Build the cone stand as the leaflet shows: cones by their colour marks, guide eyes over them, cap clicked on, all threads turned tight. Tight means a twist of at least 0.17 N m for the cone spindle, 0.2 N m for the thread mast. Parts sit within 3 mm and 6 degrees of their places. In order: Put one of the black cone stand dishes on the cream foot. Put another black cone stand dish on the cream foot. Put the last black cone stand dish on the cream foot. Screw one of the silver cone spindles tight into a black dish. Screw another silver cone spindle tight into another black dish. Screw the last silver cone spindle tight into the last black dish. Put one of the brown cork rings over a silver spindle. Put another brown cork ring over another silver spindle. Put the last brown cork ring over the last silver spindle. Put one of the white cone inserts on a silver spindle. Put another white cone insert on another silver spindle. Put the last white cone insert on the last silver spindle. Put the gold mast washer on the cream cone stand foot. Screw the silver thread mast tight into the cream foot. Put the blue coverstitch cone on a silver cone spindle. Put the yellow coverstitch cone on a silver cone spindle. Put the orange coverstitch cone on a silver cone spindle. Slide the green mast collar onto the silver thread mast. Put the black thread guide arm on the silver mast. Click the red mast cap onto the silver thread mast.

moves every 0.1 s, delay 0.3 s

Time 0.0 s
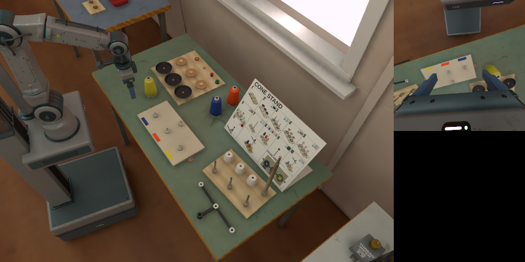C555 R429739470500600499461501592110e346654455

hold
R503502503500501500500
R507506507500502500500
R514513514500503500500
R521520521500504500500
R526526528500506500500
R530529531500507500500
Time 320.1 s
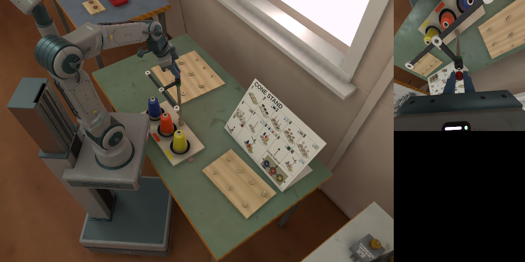C555 R482721472539592502496500600017e408639405

R499502500
R498503500
R498504500
R499505500
R500506500
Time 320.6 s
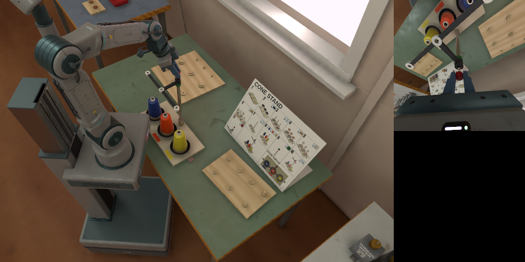C555 R482722472539592502496500600017e408639405

R500506500
R500505500
R500505500
R500506500
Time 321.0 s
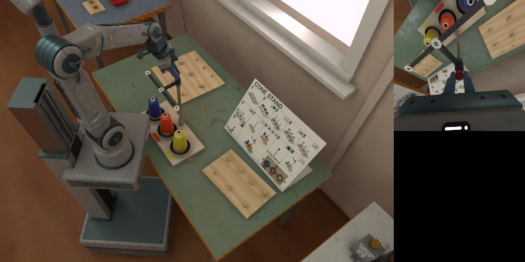C555 R482724472539592502496500600017e408639406

R500506500
R500504500
hold
R500500500
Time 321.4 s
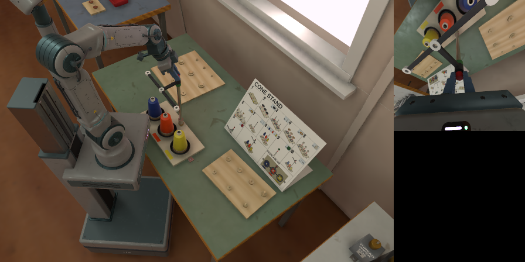C555 R482726472539592502496500600017e409639406

hold
hold
hold
hold
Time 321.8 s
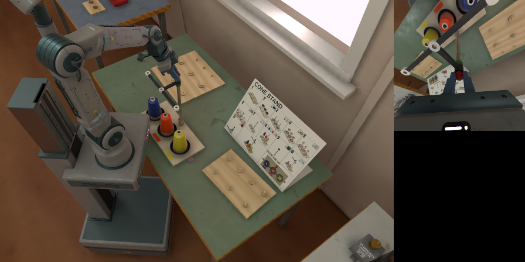C555 R482726473539592502496500600017e409639407

hold
R500501499
R500502499
R500503499
hold
R500504499
R500505499
R500506499
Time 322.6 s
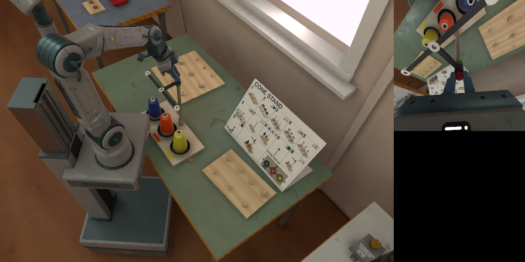C555 R482726473539592502496499600017e409639406

R500507499
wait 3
R500508499
R500509499
hold
hold
R500508499
R500507499
R500505499
R500504499
R500503499
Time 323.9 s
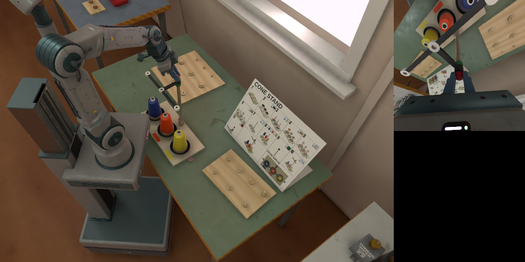C555 R482727473540592502496499600017e409639407

R500502499
R500501499
R500500499
R500499499
hold
hold
R500499499500500500513
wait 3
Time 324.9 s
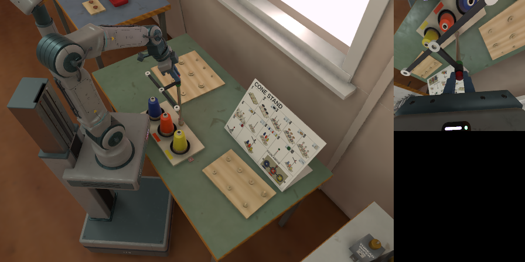C555 R482727473539592502496500600017e409639407

R500497501
R500490500
R500479500500500500540
R500468500500500500540
